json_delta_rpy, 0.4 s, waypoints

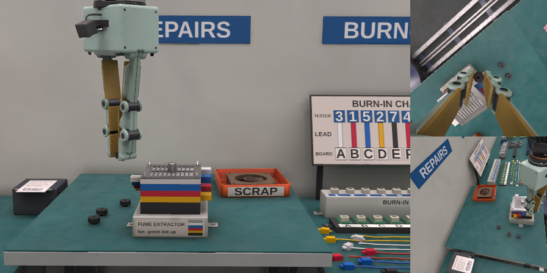R 771 -291 166, 1 -1 -100, 69 -72 1, 22. Base. Camera 613 602 334, 1 -99 -17, -100 -1 0

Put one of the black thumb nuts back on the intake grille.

{"arm": {"position": {"x": -40.0, "y": 1.6, "z": -16.0}, "rotation": {"roll": 0.4, "pitch": 0.8, "yaw": 11.1}, "grip": 0.11}}
